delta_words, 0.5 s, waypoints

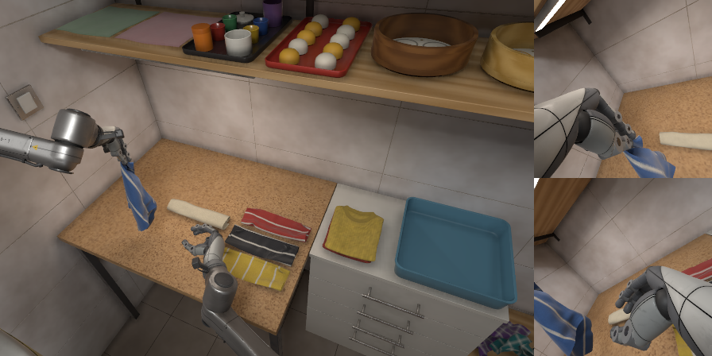R -275 805 590, -82 27 50, 52 0 86, 29, tips 15 28 134, 26 73 136, 7 73 135, -11 43 71. L -461 612 741, 4 100 5, 18 5 -98, 0, tips 17 -44 134, 28 -52 135, 7 -59 133, -11 -47 60. Base. Camera 1806, -4 69 72, 100 5 0

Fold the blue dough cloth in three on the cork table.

R right 0 open 1t500499500i500500500m500500500r500500500 L right 0t502482494i495509496m500502499r500500500 B500500500
